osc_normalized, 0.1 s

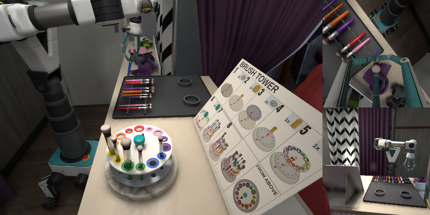R 402 198 129, -19 -2 -98, -47 88 7, 13, tips 0 -11 199, 14 8 199, -10 6 199. Base. Camera 636 -796 466, -5 83 -56, 100 6 0

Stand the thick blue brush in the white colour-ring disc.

[0.076, 0.007, 0.031, 0.000, 0.000, 0.000, 1.00, 0.000, 0.007, -0.007, 0.000, 0.000, 0.000, 0.008, -0.001, -0.004, 0.000, 0.000, 0.000]
